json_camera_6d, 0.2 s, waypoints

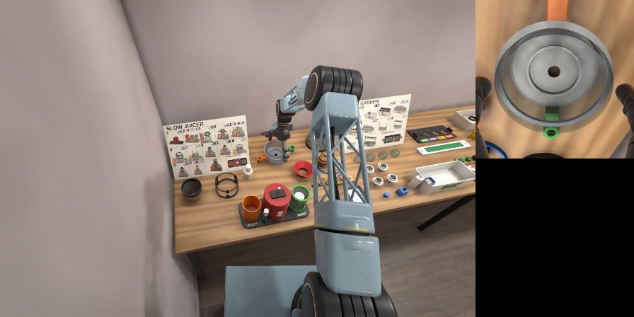R 227 -63 1245, 0 64 77, -40 -71 59, 148, tips 0 -87 176, 30 124 157, 0 85 178, -30 125 157. Base. Camera 985, 0 -65 -76
{"arm": {"position": [0.227, -0.063, 1.245], "rotation": [-0.917, 0.305, -0.256, -0.398, -0.706, 0.586], "gripper": 0.148, "thumb": [0.000, -0.087, 0.176], "index": [0.030, 0.124, 0.157], "middle": [0.000, 0.085, 0.178], "ring": [-0.030, 0.125, 0.157]}, "base": [0.000, 0.000, 0.000]}

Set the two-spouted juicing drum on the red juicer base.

{"arm": {"position": [0.227, -0.063, 1.245], "rotation": [-0.921, 0.299, -0.250, -0.390, -0.708, 0.589], "gripper": 0.139, "thumb": [0.000, -0.082, 0.176], "index": [0.030, 0.124, 0.157], "middle": [0.000, 0.080, 0.178], "ring": [-0.030, 0.125, 0.157]}, "base": [0.000, 0.000, 0.001]}
